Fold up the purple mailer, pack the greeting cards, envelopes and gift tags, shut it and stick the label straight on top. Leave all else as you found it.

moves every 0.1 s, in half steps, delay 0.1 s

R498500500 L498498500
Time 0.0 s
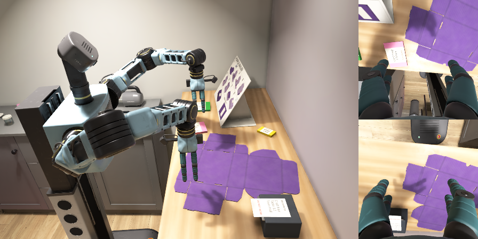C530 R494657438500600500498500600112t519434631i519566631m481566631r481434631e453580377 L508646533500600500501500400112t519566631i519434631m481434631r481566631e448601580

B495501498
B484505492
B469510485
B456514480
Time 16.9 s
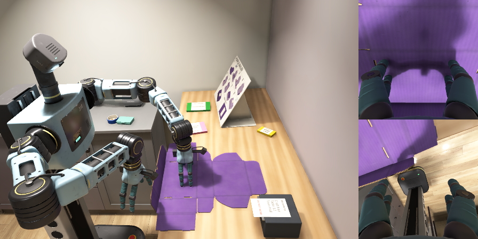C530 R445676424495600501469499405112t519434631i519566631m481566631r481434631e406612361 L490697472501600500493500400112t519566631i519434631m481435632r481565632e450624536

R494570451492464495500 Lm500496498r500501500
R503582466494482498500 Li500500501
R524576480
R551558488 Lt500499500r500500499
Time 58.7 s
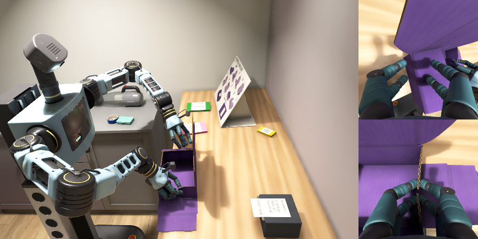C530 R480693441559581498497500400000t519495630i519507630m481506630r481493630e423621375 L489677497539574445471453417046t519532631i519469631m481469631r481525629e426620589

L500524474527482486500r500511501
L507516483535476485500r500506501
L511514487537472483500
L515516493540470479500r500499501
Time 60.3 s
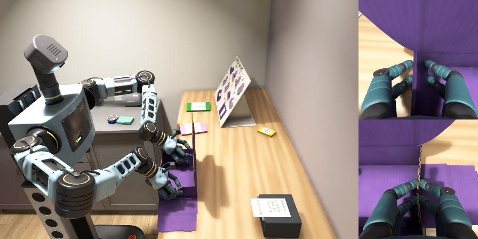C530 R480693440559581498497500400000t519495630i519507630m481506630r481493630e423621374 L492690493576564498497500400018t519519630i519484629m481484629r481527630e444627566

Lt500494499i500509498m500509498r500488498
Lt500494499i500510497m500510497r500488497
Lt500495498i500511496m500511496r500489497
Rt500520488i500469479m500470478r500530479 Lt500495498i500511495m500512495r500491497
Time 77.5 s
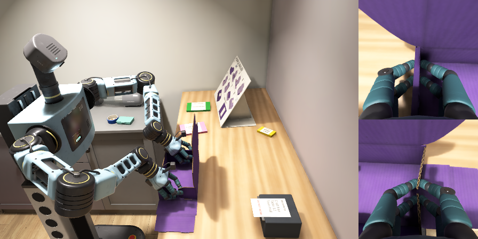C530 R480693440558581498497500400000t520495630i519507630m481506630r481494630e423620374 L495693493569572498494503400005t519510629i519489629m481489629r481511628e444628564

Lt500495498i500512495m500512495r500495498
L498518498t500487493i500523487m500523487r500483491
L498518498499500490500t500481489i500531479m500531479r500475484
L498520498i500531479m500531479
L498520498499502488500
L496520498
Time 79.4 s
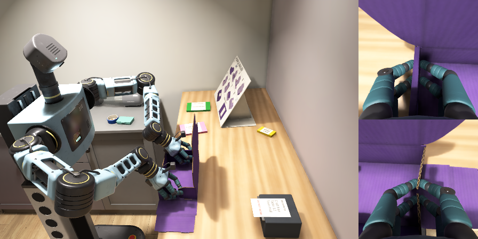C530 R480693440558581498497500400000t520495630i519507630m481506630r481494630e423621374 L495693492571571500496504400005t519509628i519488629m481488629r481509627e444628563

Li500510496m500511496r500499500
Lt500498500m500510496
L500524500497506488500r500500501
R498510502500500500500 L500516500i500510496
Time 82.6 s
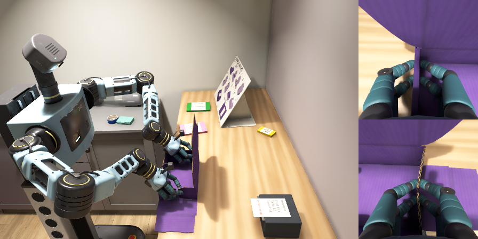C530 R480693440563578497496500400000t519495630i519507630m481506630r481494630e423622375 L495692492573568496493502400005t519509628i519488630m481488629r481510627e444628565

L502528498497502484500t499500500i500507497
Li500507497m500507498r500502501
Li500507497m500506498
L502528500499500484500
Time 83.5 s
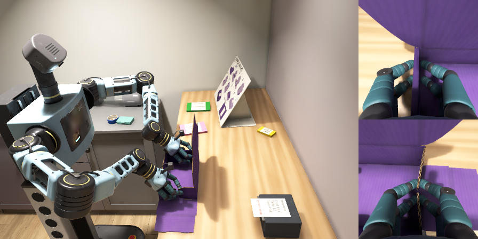C530 R480693440563578497496500400000t519495630i519507630m481506630r481494630e423622375 L495692492573568495492501400007t519511629i519487630m481487630r481513628e444628565

L506516500498500494500t500496498i500512495m500512495r500494498
L506512500498502498500i500513495
L506508498i500512495m500512495
hold
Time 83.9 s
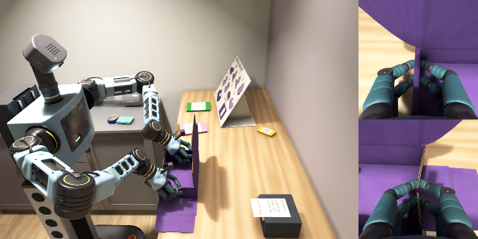C530 R480693440563578497496500400000t519495630i519507630m481506630r481494630e423622374 L495692492571570495492501400005t519509628i519489629m481488629r481510627e444628565

L504510498499502492500
L504514498499502490500
L502516498499500488500
L502518496499500486500
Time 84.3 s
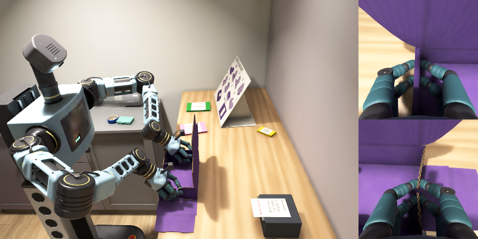C530 R480693440563578497496500400000t519495630i519507630m481506630r481494630e423622374 L495692492573569495492501400005t519510628i519489629m481488629r481510627e443628565

L502520496499500484500
hold
L502522496499500486500
hold
hold
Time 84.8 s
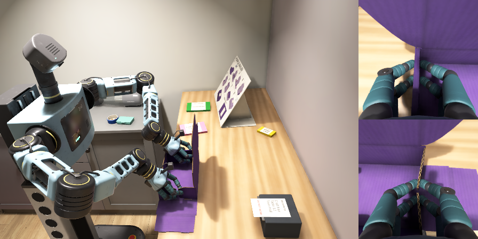C530 R480693440563578497496500400000t519495630i519507630m481506630r481494630e423622374 L495692492573568496493502400005t519510628i519488630m481488629r481510627e444628565

hold
L502522496501500484500
L502524496501498482500
L500526496
L500528494502496480500
hold
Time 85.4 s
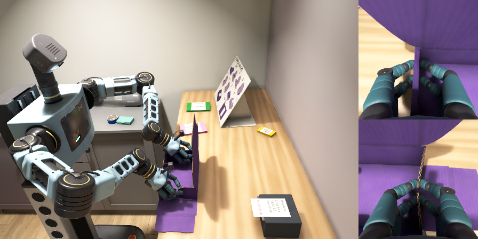C530 R480693440563578497496500400000t519495630i519507630m481506630r481494630e423622374 L495692492574567497494502400005t519509628i519488630m481488630r481510627e444628564

hold
hold
hold
L504516500496508498500
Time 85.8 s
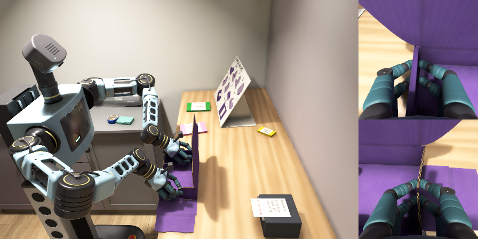C530 R480693440563578497496500400000t519495630i519507630m481506630r481494630e423622375 L495692492576565501497505400005t519508627i519487630m481486630r481508627e445630562

L506508502496508506500
L508500503493510511500
L510494503491512511500
L508492501493510508500i500512495
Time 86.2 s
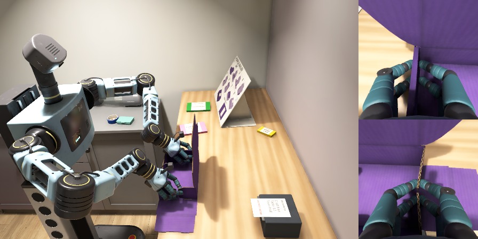C530 R480693440563578497496500400000t519495630i519507630m481506630r481494630e423622374 L495693492573568500496504400005t519508627i519487630m481487630r481508627e444629563

Li500511496m500511496
L504498498t500496499i500509496m500509496r500496498
L502504498498502496500i500508497
L500510498499500492500
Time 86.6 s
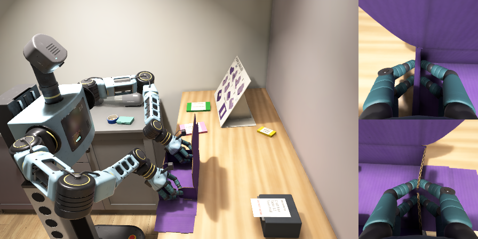C530 R480693440563578497496500400000t519495630i519507630m481506630r481494630e423622374 L495692492570571496492502400005t519510628i519489629m481488630r481510628e444627565

L500514498499500490500
L498516498497500488500
L498520498497500486500
L498522500497502484500i500509496m500510496
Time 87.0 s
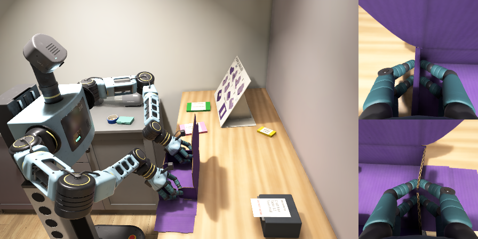C530 R480693440563578497496500400000t519495630i519507630m481506630r481494630e423622374 L495692492572569496493501400005t519510628i519489630m481488630r481510627e444628565

L498526500499502482500t500497499i500512495m500512495r500498499
hold
hold
hold
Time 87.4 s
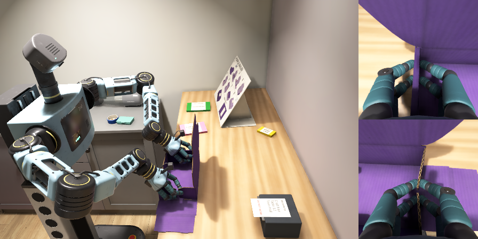C530 R480693440563578497496500400000t519495630i519507630m481506630r481494630e423622375 L495692492573568496493501400005t519509628i519488630m481487630r481509627e444628565

hold
R502516500 L502518502497502490500
R502512500 L502512500496504498500e498498506
L504504500496506502500
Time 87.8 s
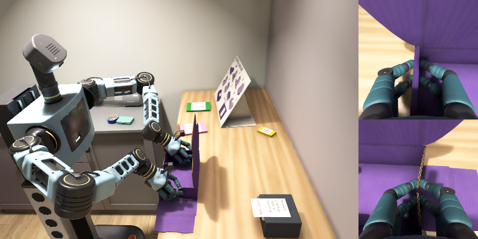C530 R480693440563578497496500400000t519495630i519507630m481506630r481494630e423622375 L495692492572569496493501400005t519509628i519488630m481487630r481509627e444629565

R500510502 L504498500498506502500
hold
R500512502500498498500 Li500511495m500511495
L502504498498502496500r500497499
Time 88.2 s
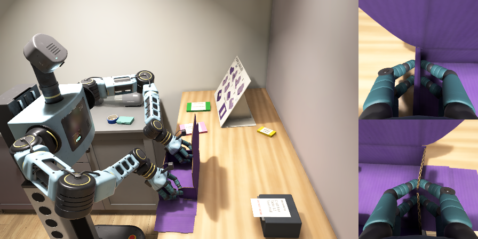C530 R480693440563578497496500400000t519495630i519507630m481506630r481494630e423622374 L495692492570571494491501400004t519510628i519489630m481489630r481510627e443627566

L500508498499500492500i500510495
L498514498497500490500
Rt500523485i500464473m500466474 L498518498497500486500
L496522498497500484500
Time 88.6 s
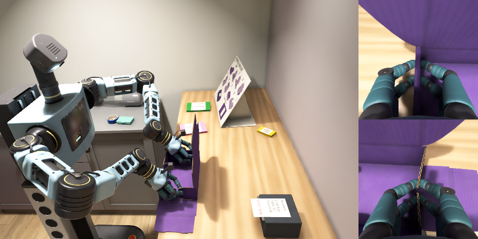C530 R480693440563578497496500400000t519495630i519508630m481506630r481494630e423622374 L496692492572569493490500400005t519510629i519489629m481489630r481510627e443627566

L496526498497500482500i500511495m500511495
hold
hold
L496526500
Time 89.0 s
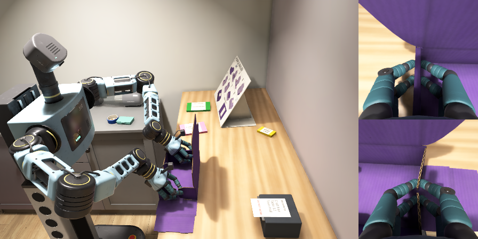C530 R480693440563578497496500400000t520495630i519507630m481506630r481494630e423622374 L495692492573568492490499400005t519510629i519489630m481488630r481510627e443628566

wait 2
L496528500
L496530500
L496532500
L496534500
L496534500499498484500
hold
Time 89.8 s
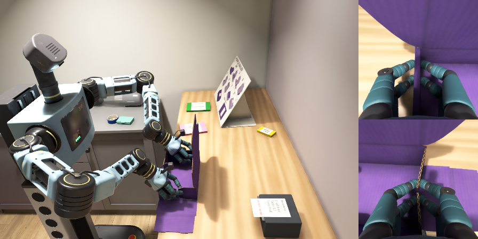C530 R480693440563578497496500400000t520495630i519507630m481506630r481494630e423622374 L496692492573568492490499401005t519510628i519488630m481488630r481510627e443628566

L496534500499498484500
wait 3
L496536502
L496538502
L496540502
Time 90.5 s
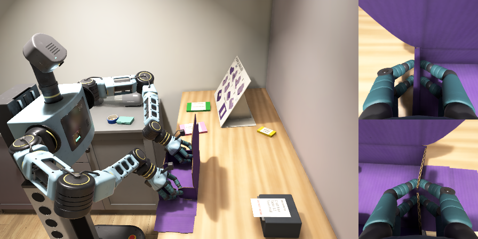C530 R480693440563578497496500400000t520495630i519507630m481506630r481494630e423622374 L496692492574567492489500401005t519509628i519488630m481488630r481509627e443628566

hold
hold
L496544502499496486500
hold
L494546502501496486500
